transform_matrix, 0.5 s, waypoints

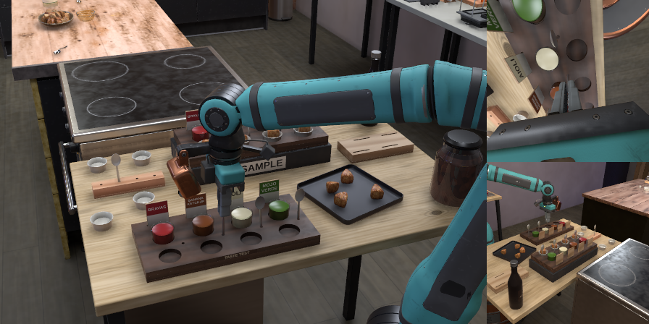R 330 269 903, 2 3 -100, -99 10 -2, 4. Camera -599 651 1587, 79 -36 -50, -42 -91 0
matrix: -0.102 -0.995 0.020 0.330 -0.994 0.103 0.032 0.269 -0.034 -0.017 -0.999 0.903; gripper: 0.004

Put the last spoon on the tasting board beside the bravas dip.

matrix: -0.102 -0.995 0.020 0.330 -0.994 0.102 0.033 0.269 -0.034 -0.016 -0.999 0.903; gripper: 0.021
